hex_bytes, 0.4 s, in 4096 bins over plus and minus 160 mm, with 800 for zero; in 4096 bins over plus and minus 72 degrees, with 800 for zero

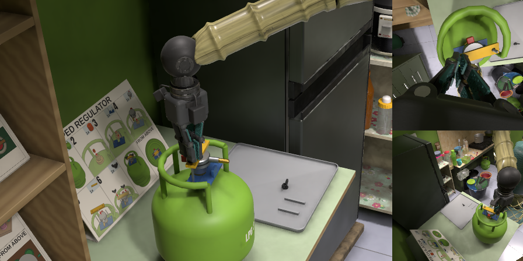R -71 808 1218, 0 100 0, 80 0 59, 4. Camera 1167, -4 53 85, 100 7 0

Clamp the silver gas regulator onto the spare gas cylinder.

8007FC7F180D802A5B9D3
